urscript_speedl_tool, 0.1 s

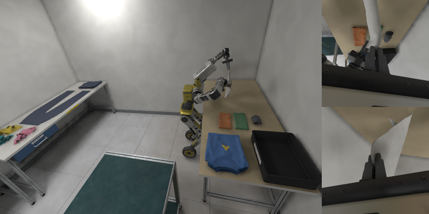R 680 817 1561, 66 61 44, -74 45 50, 3. L 712 665 1718, 8 86 -51, 91 -27 -31, 4. Base. Camera 1913, -7 54 84, 99 13 0

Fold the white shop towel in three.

speedl(in_tool([0.012, -0.029, -0.062, -0.26, 0.35, -0.16]), a=5) # right
rq_move(255) # right
speedl(in_tool([0.009, -0.013, 0.016, 0.02, -0.01, -0.10]), a=5) # left
rq_move(250) # left
set_base([0.000, 0.000, 0.00])
